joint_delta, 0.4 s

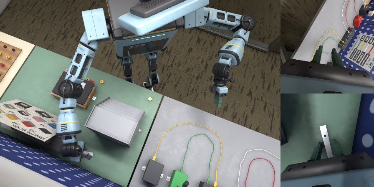R joints 77 41 -60 39 -106 77 -73, 581 -487 13, 5 9 -99, 92 -40 1, 35. L joints 59 76 -57 126 37 -53 -35, 495 347 165, 73 -8 -68, 68 -8 73, 30. Torso joints 483. Base. Camera 709 -191 1324, -31 9 -95, 22 97 2

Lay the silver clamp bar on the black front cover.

R502498500493500499496465
